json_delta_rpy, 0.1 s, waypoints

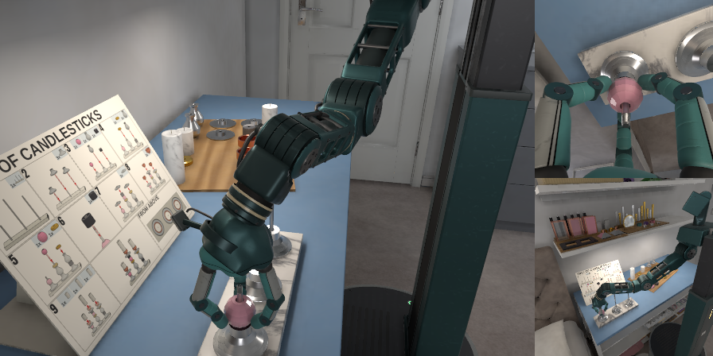R 261 590 843, 0 0 -100, -70 -71 0, 38, tips 0 -26 152, 24 14 152, -24 14 152. Base. Camera 112 1040 1285, 21 -87 -45, -97 -24 1

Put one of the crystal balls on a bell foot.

{"arm": {"position": {"x": 0.1, "y": -0.2, "z": 0.7}, "rotation": {"roll": -0.1, "pitch": 0.2, "yaw": -0.9}, "grip": 0.17, "thumb": {"thumb_x": 0.0, "thumb_y": -1.0, "thumb_z": 0.0}, "index": {"index_x": 1.0, "index_y": 0.0, "index_z": 0.0}, "middle": {"middle_x": -1.0, "middle_y": 0.0, "middle_z": 0.0}}, "base": {"forward": -0.1, "left": 0.0, "turn_left": 0.0}}
